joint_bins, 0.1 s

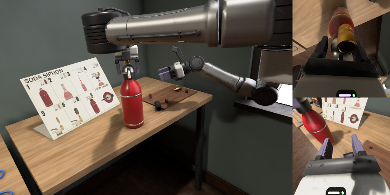R joints 14 9 -17 105 44 -44 -29, 576 -70 197, 72 65 -24, 67 -74 1, 54. L joints 88 25 -92 80 88 -86 -167, 604 118 266, 0 0 -100, -67 -75 0, 70. Torso joints 381. Base. Camera -56 693 518, 64 -65 -40, -73 -67 -8

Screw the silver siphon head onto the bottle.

128 128 128 128 128 128 128 148 130 128 129 128 129 126 128 189 128 128 128 128
